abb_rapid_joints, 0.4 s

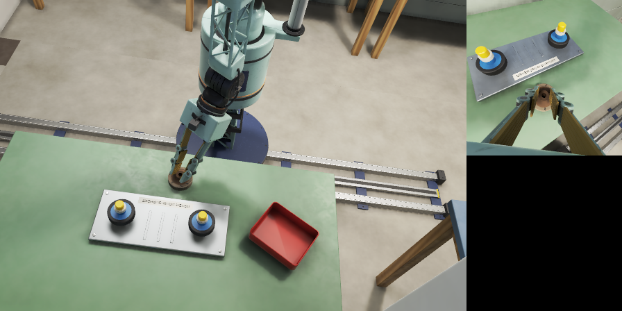R joints 3 40 144 -151 33 4, 628 -121 53, 41 -29 -87, -58 -81 0, 31. Torso joints 157. Camera 1328 -9 1171, -58 3 -82, -9 99 11
MoveAbsJ [2.9,39.5,144.4,-150.7,33.4,4.1], vmax, fine, tool0;
g_MoveTo 30.8;
Set_torso [157.5];

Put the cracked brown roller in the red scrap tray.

MoveAbsJ [2.7,38.9,144.4,-150.0,32.9,3.5], vmax, fine, tool0;
g_MoveTo 16.8;
